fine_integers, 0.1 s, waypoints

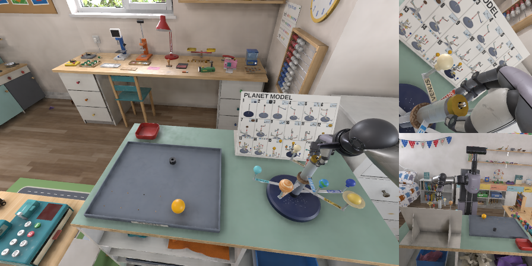R 436 -416 1031, -1 0 -100, 91 -41 -1, 26, tips 12 20 104, 20 58 106, 5 59 105, -9 35 48. Base. Head -8 41. Camera 134 -14 1442, 75 -10 -66, -14 -99 0
43561,-41628,103123,-26282,-17077,143,2646,1161,1957,10419,2037,5843,10574,471,5882,10491,-852,3487,4830,0,0,0,-1390,7137

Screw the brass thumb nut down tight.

43499,-41758,103154,-17942,-25757,58,3374,1248,1662,10419,2040,6146,10568,470,6215,10495,-853,3374,5332,52,-20,3,-1391,7137
